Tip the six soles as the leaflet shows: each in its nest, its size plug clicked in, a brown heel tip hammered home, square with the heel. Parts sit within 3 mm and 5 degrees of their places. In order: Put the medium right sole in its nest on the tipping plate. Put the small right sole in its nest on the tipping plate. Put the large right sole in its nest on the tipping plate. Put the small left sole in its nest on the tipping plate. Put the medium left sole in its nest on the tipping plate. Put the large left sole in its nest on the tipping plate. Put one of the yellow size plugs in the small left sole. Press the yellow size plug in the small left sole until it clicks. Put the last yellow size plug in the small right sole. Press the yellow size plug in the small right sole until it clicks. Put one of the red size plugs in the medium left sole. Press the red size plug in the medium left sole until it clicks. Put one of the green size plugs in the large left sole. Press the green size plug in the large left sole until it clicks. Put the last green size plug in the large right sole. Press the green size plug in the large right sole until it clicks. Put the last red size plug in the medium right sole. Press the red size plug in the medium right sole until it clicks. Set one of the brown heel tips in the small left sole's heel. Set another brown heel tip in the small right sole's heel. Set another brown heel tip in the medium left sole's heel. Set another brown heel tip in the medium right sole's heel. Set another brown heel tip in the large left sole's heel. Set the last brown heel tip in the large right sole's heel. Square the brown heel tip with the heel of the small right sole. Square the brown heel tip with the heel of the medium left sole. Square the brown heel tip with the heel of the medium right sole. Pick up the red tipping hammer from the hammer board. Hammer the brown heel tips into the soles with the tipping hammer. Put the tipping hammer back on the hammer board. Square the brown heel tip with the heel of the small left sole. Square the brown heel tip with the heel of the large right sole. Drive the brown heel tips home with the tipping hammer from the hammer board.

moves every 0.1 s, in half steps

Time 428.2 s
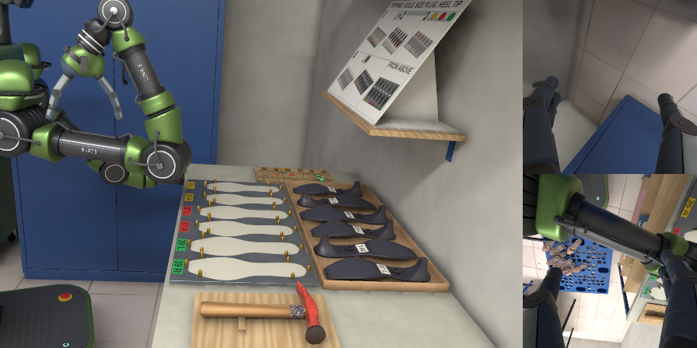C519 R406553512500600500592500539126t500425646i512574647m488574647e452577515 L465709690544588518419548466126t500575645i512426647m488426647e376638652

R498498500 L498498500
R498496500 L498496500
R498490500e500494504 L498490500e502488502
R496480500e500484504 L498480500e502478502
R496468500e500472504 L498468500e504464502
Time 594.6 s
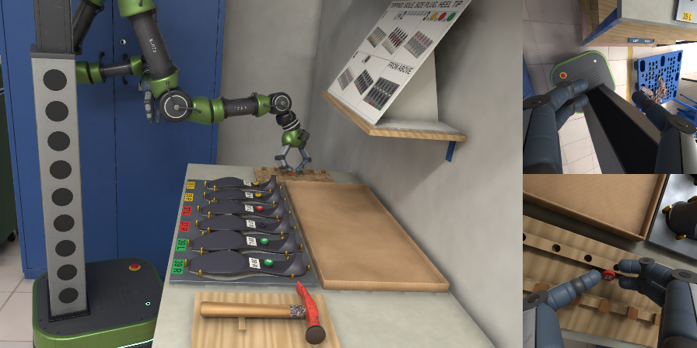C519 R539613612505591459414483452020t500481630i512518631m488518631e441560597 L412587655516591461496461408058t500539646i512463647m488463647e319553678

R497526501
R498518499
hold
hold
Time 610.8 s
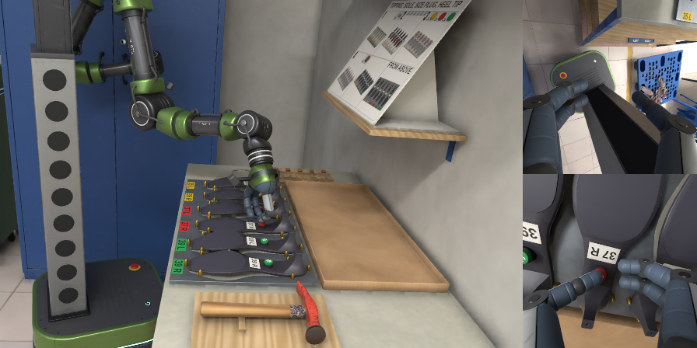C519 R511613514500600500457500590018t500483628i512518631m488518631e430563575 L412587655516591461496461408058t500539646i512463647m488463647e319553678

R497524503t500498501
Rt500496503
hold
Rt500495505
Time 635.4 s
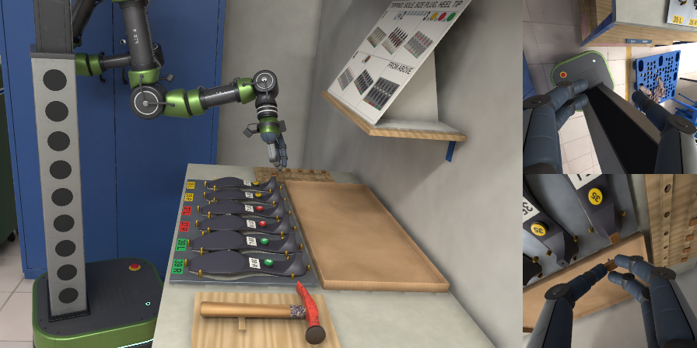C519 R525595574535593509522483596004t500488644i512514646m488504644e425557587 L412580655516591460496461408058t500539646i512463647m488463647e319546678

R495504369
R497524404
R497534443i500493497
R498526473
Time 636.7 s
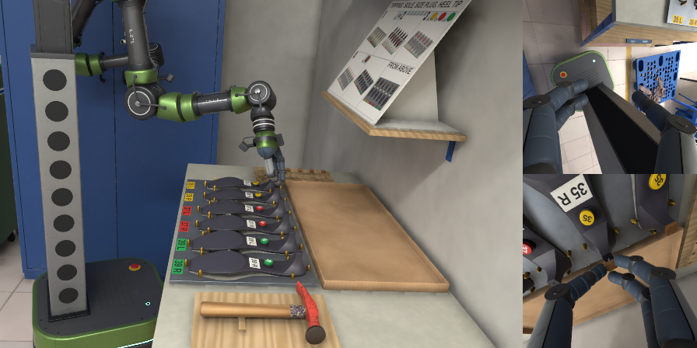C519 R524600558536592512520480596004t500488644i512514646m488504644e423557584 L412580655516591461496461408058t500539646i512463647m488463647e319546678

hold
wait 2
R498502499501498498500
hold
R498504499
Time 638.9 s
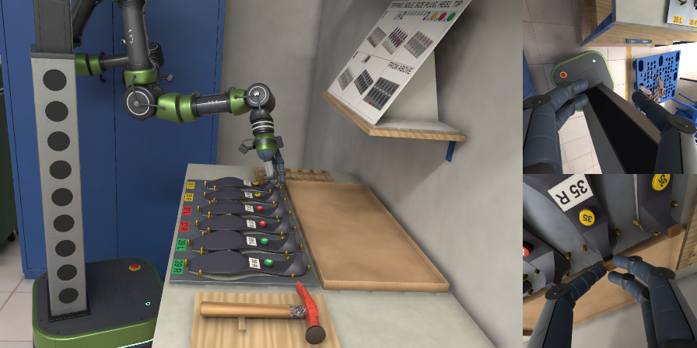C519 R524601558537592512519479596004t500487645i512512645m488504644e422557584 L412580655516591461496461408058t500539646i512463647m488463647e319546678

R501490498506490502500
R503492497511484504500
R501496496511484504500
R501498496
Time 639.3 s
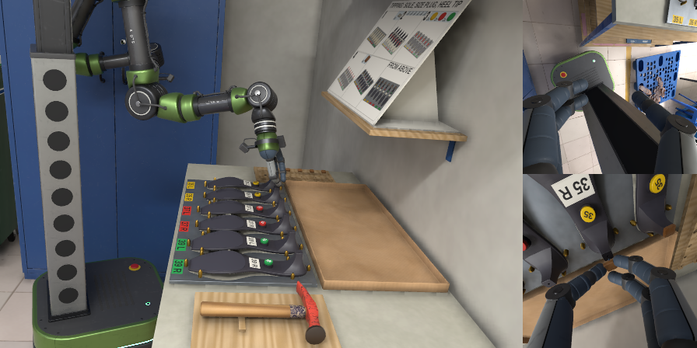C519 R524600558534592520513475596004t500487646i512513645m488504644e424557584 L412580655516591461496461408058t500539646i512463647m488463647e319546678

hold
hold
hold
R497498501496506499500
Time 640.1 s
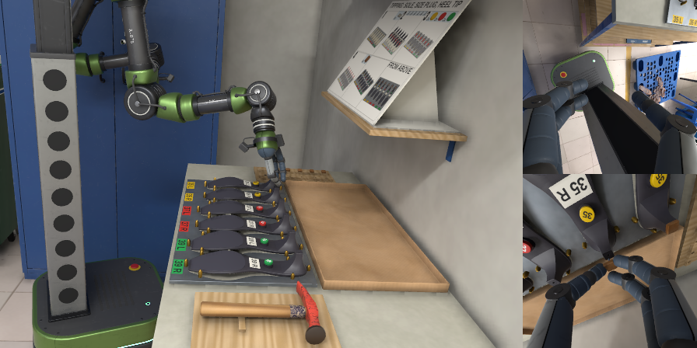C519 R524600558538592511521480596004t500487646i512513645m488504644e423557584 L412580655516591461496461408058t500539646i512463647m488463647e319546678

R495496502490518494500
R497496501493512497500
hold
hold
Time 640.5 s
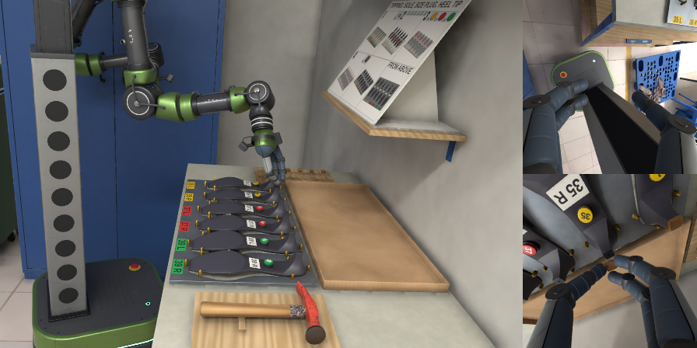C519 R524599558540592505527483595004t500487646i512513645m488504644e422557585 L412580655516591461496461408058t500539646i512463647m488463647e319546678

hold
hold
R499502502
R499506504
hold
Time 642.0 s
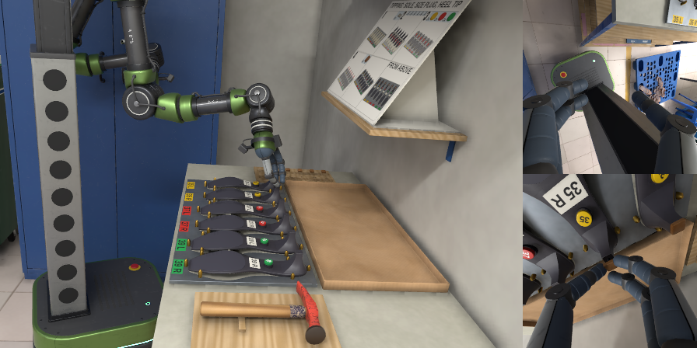C519 R524601559540592504528483595004t500487646i512513645m488504644e422557585 L412580655516591461496461408058t500539646i512463647m488463647e319546678

R498504499
R498504499
R498506499
R500508500t500505498i500495499m500499500
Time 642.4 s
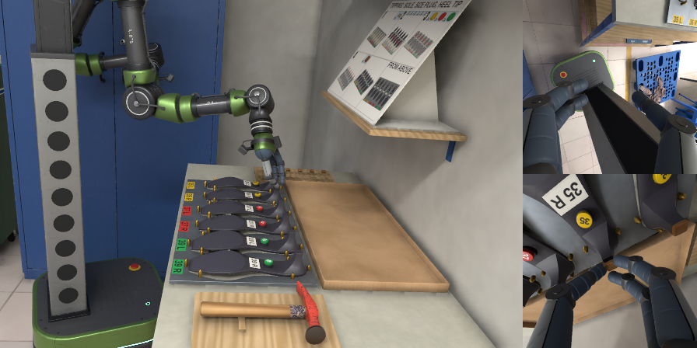C519 R523602559540592505528483595004t500487646i512513645m488504644e421557585 L412580655516591461496461408058t500539646i512463647m488463647e319546678

R500510500
R500508500
hold
R497502501
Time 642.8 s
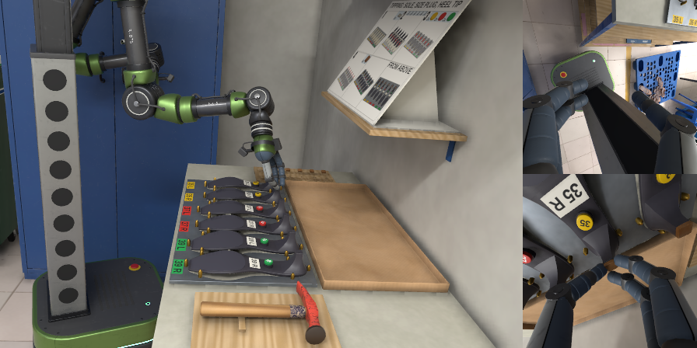C519 R524604558540592505528483595003t500488645i512514646m488503644e421557585 L412580655516591461496461408058t500539646i512463647m488463647e319546678

hold
hold
hold
R498500499500492500500i500493498
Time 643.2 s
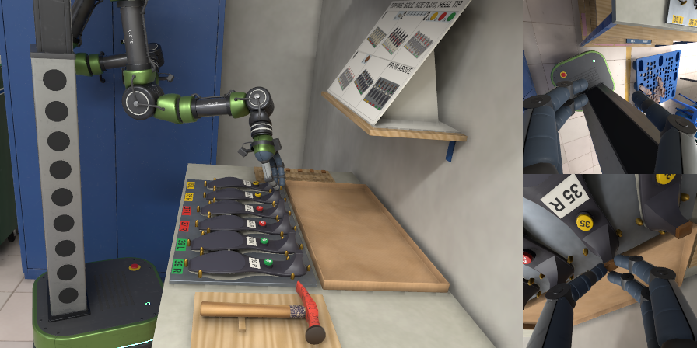C519 R524604559540592505527483595003t500488645i512514646m488503644e421557585 L412580655516591461496461408058t500539646i512463647m488463647e319546678

R498500499500484500500
R500500500500474500500
R500500500500468500500
R500500500500468500500
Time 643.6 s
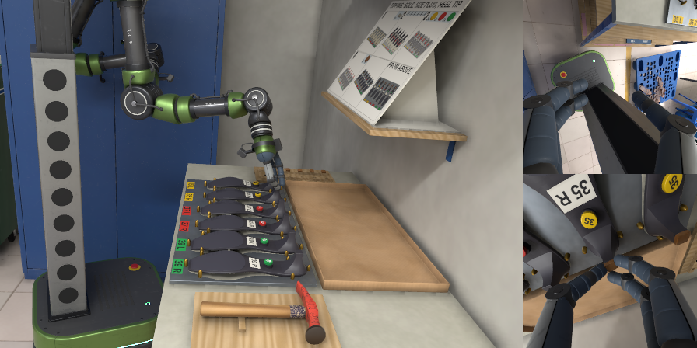C519 R524604559539592510514483598003t500488645i512513646m488503644e420558585 L412580655516591461496461408058t500539646i512463647m488463647e319546678

R500500500500474500500
R500500500500482500500
hold
hold
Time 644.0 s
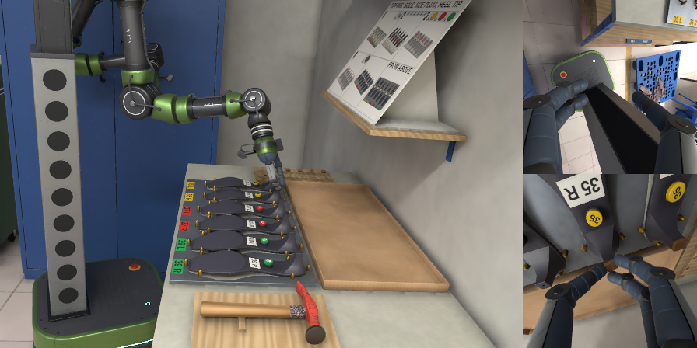C519 R524604559537592514505483598003t500488645i512514646m488503644e420558585 L412580655516591461496461408058t500539646i512463647m488463647e319546678

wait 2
Rt500503499i500494498
Rt500501499i500498499
Rt500499500i500501500m500501500
Rt500498500i500502500m500503500
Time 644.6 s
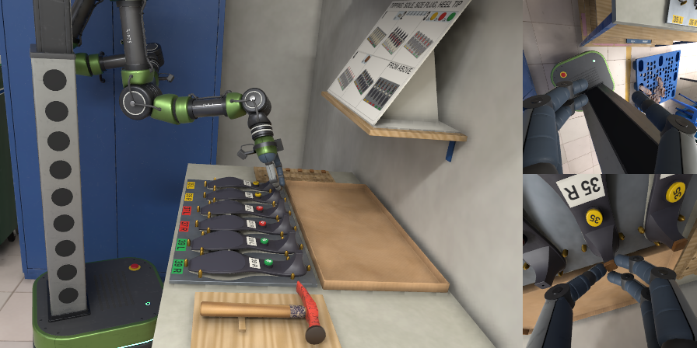C519 R524604559537592514504483599005t500487645i512515647m488503644e420558585 L412580655516591461496461408058t500539646i512463647m488463647e319546678

Rt500497500i500503500m500504500
R498498499t500496500i500504500m500505500
Rt500494500i500505500m500512501
Rt500496500i500502500m500511502
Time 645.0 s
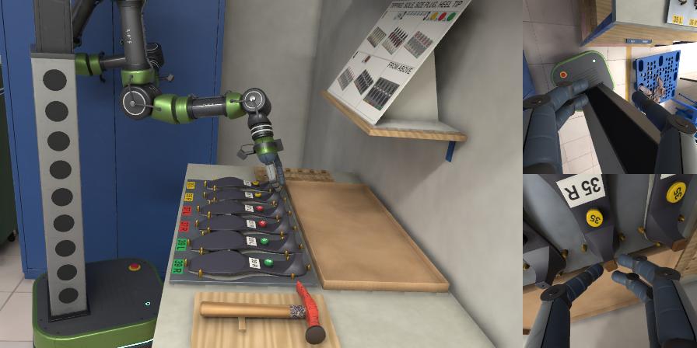C519 R524604559537592514504483599017t500482645i512519647m488512645e420558585 L412580655516591461496461408058t500539646i512463647m488463647e319546678

Rm500509502
Rm500505501
R499494502
R500476506
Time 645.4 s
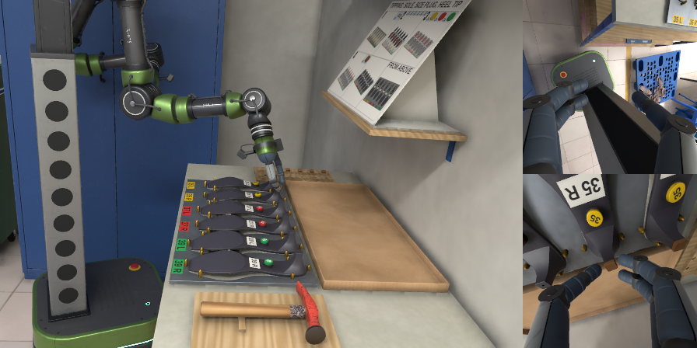C519 R524604559537592514504483599021t500480645i512519647m488518646e420558585 L412580655516591461496461408058t500539646i512463647m488463647e319546678

R502456518500502500500
R509458553500508500500
R516472590500512500500
R522488620501516503500
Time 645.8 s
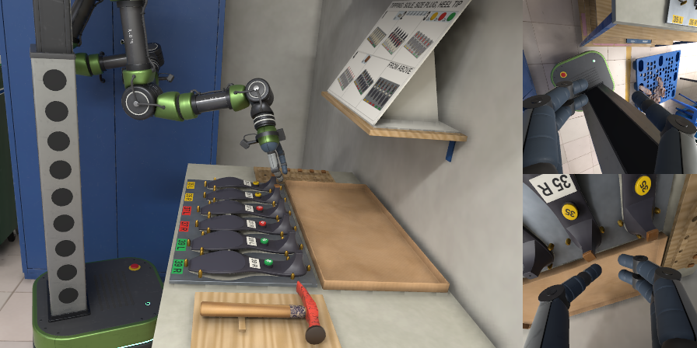C519 R526598568538592512508483598021t500480645i512519647m488518646e421557585 L412580655516591461496461408058t500539646i512463647m488463647e319546678

R523498633501516503500
R524502636501518503500
R525502639501518503500
R524502638503518503500
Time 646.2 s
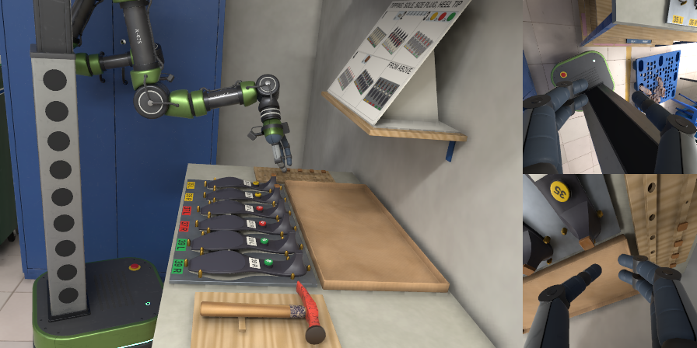C519 R530598589538592508519484597021t500480645i512519647m488518646e427557588 L412580655516591461496461408058t500539646i512463647m488463647e319546678

R525502639503516503500
R524502638503516503500
R524504636502516505500
R522514625503516503500
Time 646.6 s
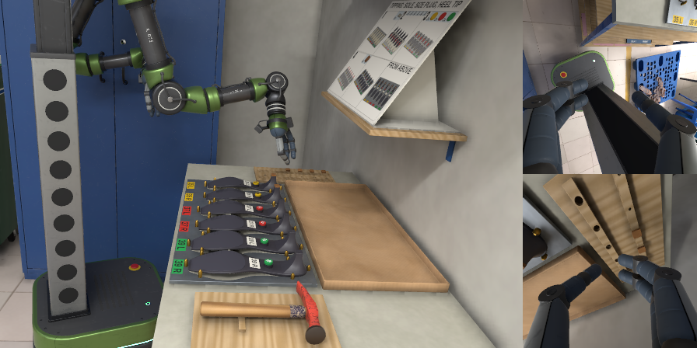C519 R534599611536593506528483595021t500480645i512519647m488518646e437554595 L412580655516591461496461408058t500539646i512463647m488463647e319546678

R518530608501514503500
R511546575
R506552541
R501540515502502501500
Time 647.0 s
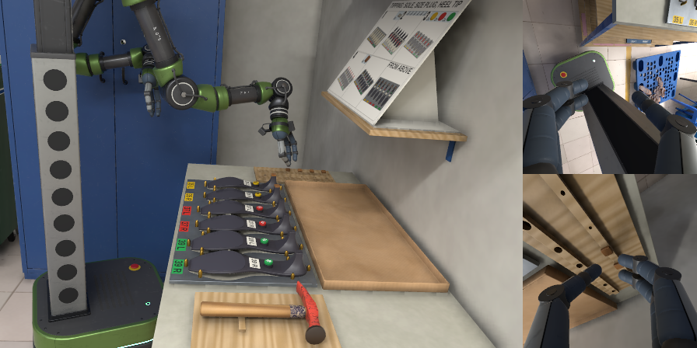C519 R536606623536593504533484593021t500480645i512519647m488518646e444551601 L412580655516591461496461408058t500539646i512463647m488463647e319546678

R499522504
hold
hold
hold
R498504499500494500500
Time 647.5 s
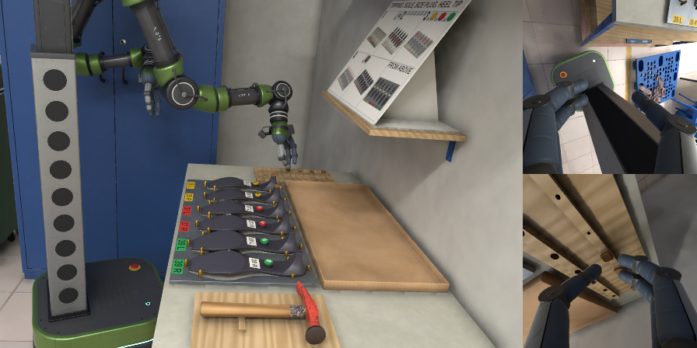C519 R536608623535593504533483593021t500480645i512519647m488518646e444551601 L412580655516591461496461408058t500539646i512463647m488463647e319546678

R498512499499488502500
R498520499499488502500
R498524499
R497518501500496500500
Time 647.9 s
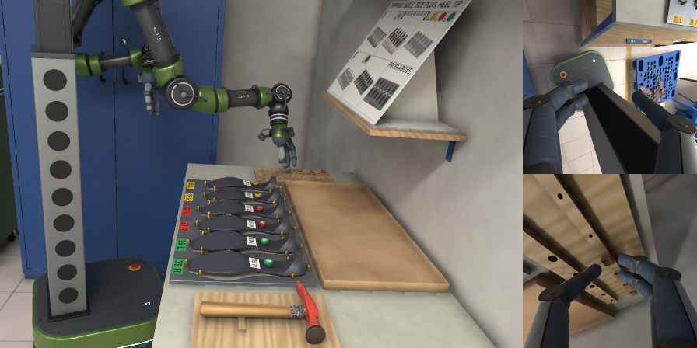C519 R536610623534594506529484594021t500480645i512519647m488518646e444551601 L412580655516591461496461408058t500539646i512463647m488463647e319546678

hold
hold
R498500499
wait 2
Rt500504500i500495500m500496500
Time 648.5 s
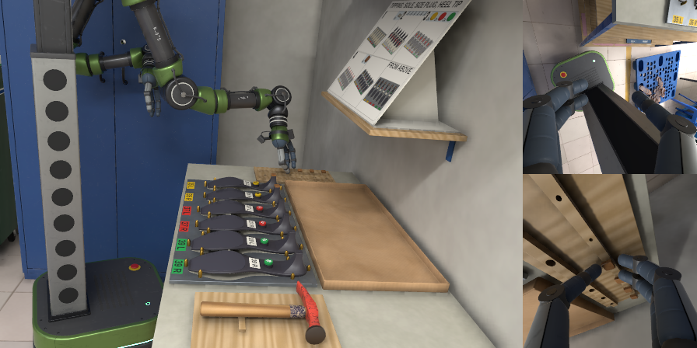C519 R536612624534594506528484595021t500480645i512519647m488518646e443551601 L412580655516591461496461408058t500539646i512463647m488463647e319546678

hold
Rt500504500i500495500m500496500
Rt500504500i500495500m500496500
Rt500504500i500495500m500496500
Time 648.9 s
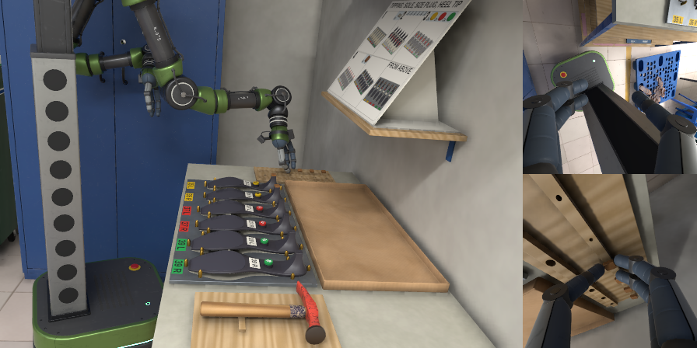C519 R536612624534594506528484595012t500485645i512514647m488514646e443551601 L412580655516591461496461408058t500539646i512463647m488463647e319546678

Rt500502500i500498500m500496500
Rt500499500i500500499m500496500
Ri500500499m500496500
Rm500496500
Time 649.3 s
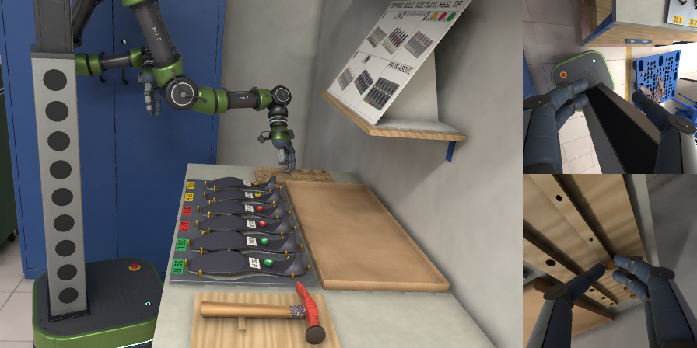C519 R536612624534594506528484595010t500485646i512514647m488510646e443551601 L412580655516591461496461408058t500539646i512463647m488463647e319546678

Rm500496500
Rm500498500
Rt500504499i500497499m500499499
Rt500507497i500495498m500497498
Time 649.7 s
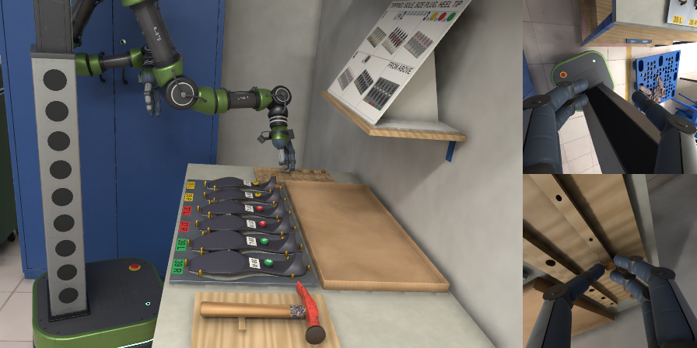C519 R536612624534594506528484595008t500485646i512514647m488506646e443551601 L412580655516591461496461408058t500539646i512463647m488463647e319546678

hold
R498492499t500505498i500494498
R498480499
R499458497t500503499
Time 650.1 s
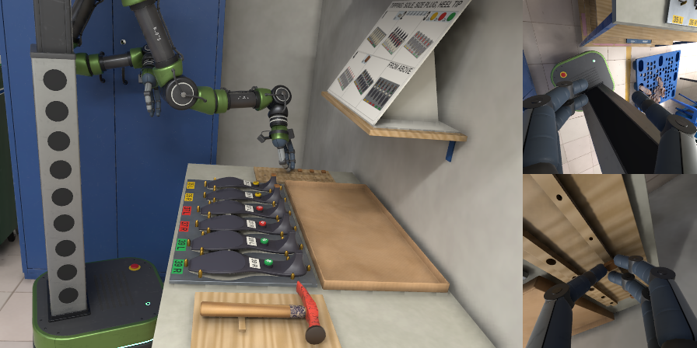C519 R536611624534594506528484595004t500488644i512514646m488504645e443551601 L412580655516591461496461408058t500539646i512463647m488463647e319546678

R498432495i500493498
R495422474
R491430441500498500500
R488450405
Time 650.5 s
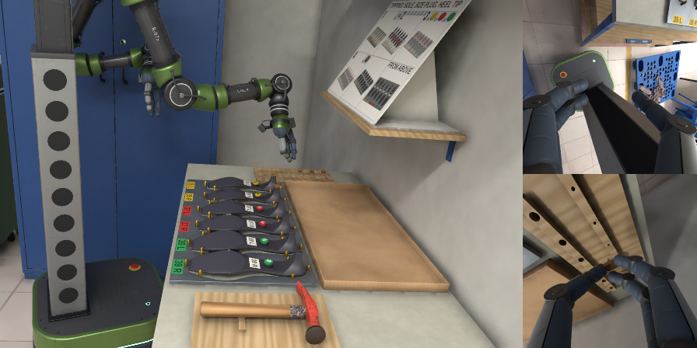C519 R536601620534594506527483595004t500488644i512513647m488504645e442552599 L412580655516591460496461408058t500539646i512463647m488463647e319546678

R486468381
R485482368500498500500
R485490363
R483492362500496500500
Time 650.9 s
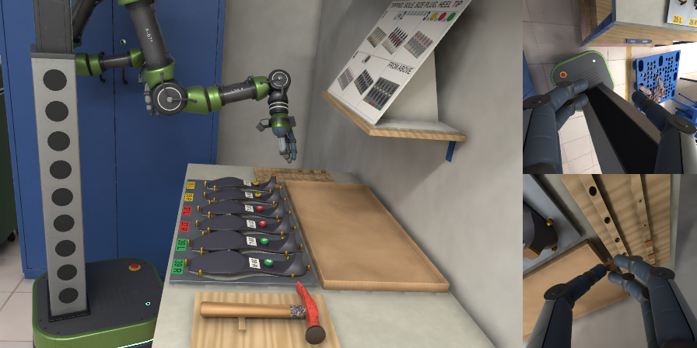C519 R534597601534594508526483595004t500488644i512513647m488504645e437554593 L412580655516591460496461408058t500539646i512463647m488463647e319546678

R483492362
R481492362
R483492362499498497500
R483494362
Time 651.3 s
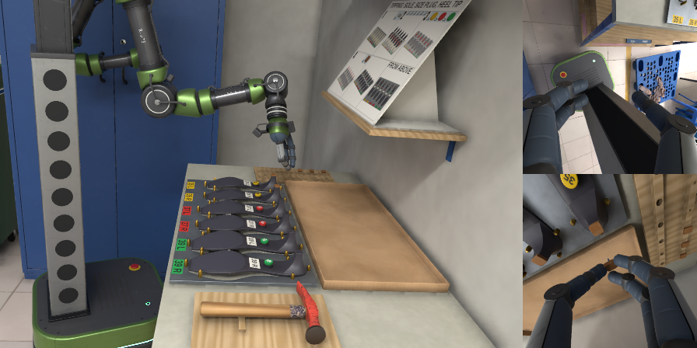C519 R531596579534594508525482595004t500488644i512513647m488504645e432556587 L412580655515591460496461408058t500539646i512463647m488463647e319546678

R483494362498498499500
R483492362498498499500
R483492362498498499500
R483492362498498499500
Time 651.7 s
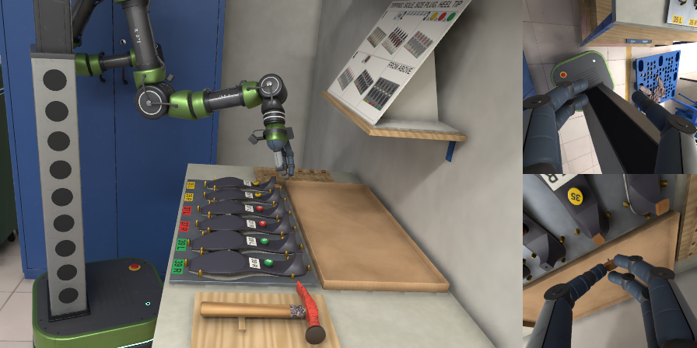C519 R529595557534593509523482596004t500488644i512513647m488504645e431556583 L412580655516591460496461408058t500539646i512463647m488463647e319546678

R482496364498498499500
R485508385
R489526418
R492534454
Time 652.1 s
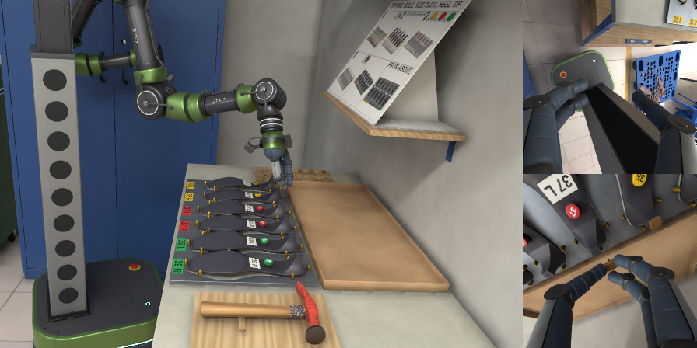C519 R527596537534593509522482596004t500488644i512513647m488504645e432555579 L412580655516591461496461408058t500539646i512463647m488463647e319546678

hold
Rt500502500i500492497
hold
R497500501
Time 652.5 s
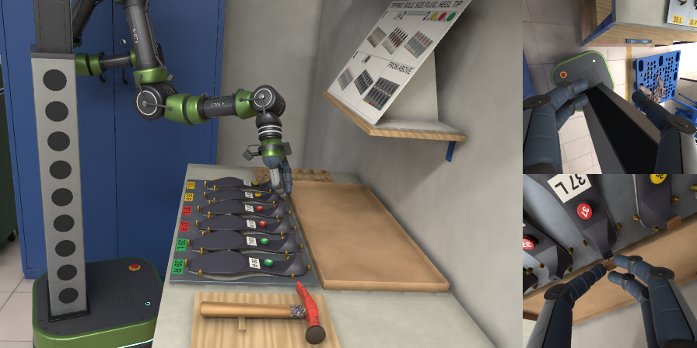C519 R527599535534593509522483596005t500487645i512512646m488504645e432555578 L412580655516591461496461408058t500539646i512463647m488463647e319546678

hold
R497500501t500505498
R496502500500498494500
R493502502502496490500
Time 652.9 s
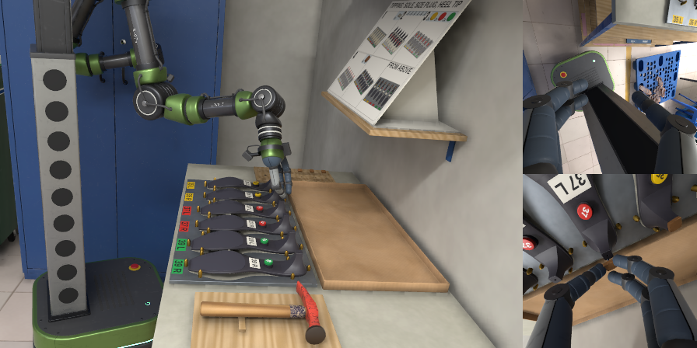C519 R527600535535593509522483596004t500487645i512512646m488504645e432555578 L412580655516591461496461408058t500539646i512463647m488463647e319546678

hold
hold
hold
hold
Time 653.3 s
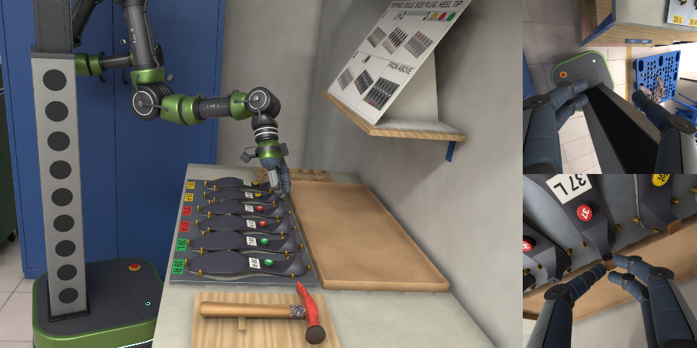C519 R526600535538592510520481596004t500487645i512512646m488504645e429556579 L412580655516591461496461408058t500539646i512463647m488463647e319546678

hold
R500502500
hold
R497504501
R497502501
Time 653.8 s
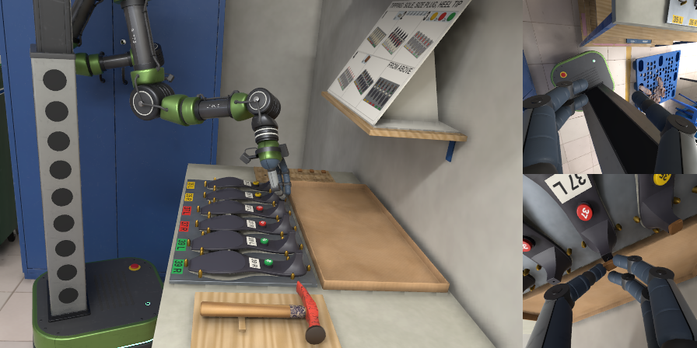C519 R526600535538592510520481596004t500487645i512512646m488504645e429556579 L412580655516591461496461408058t500539646i512463647m488463647e319546678

R497504501
hold
R498504499
R498504499
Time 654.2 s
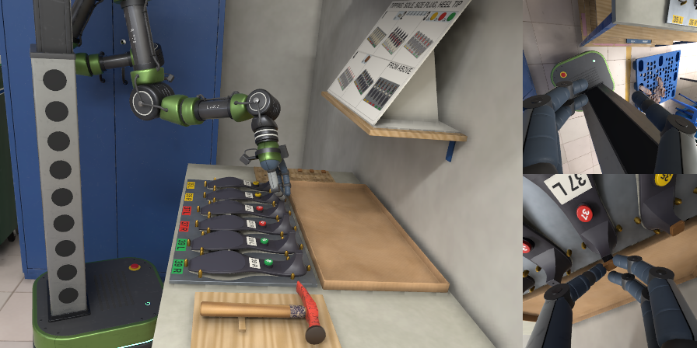C519 R526601535538592510520481596004t500487645i512512646m488504645e429556579 L412580655516591461496461408058t500539646i512463647m488463647e319546678

R497506501
R497506501
R497508501
R498508499
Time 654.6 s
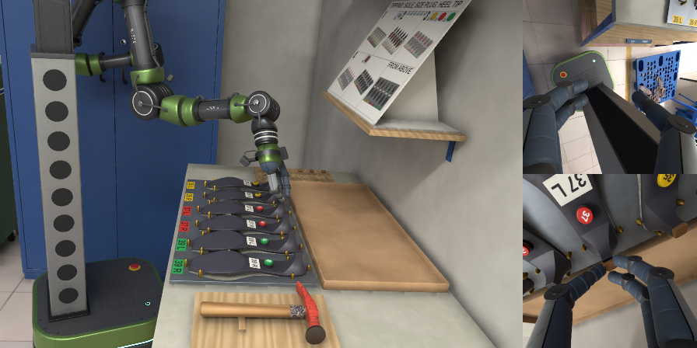C519 R526603535538592510520481596004t500487645i512512646m488504645e429556579 L412580655516591461496461408058t500539646i512463647m488463647e319546678

R498508499
hold
R499500502
hold
